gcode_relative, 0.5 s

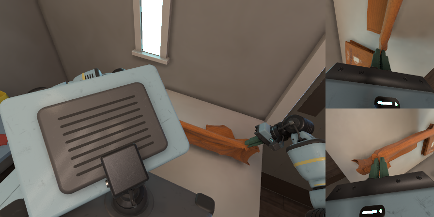R 585 -296 247, 1 50 -87, 0 87 50, 5. L 587 300 245, 36 -1 -93, -93 1 -36, 4. Base. Camera 4 -95 887, 67 25 -70, 40 -91 5

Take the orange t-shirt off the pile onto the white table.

T1 G91 G1 X-39.9 Y-0.4 Z-35.2 A-1.4 B-0.3 C0.2 S2.4
T2 G91 G1 X-39.9 Y-0.2 Z-35.2 A-0.3 B-1.8 C0.0 S0.0
